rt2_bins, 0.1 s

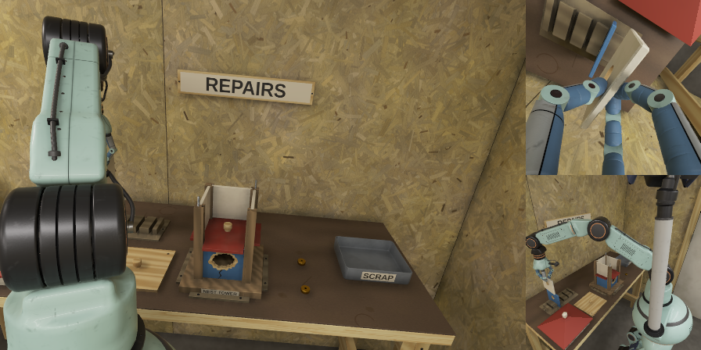R 561 287 247, 0 -3 -100, 4 100 -3, 4, tips 0 -16 147, 5 4 144, -7 4 145. Base. Camera -339 -224 610, 93 -1 -37, 3 -100 9

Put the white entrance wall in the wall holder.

0 130 132 120 128 128 129 253 128 128 128 128 128 128 128 128 128 128 128 128
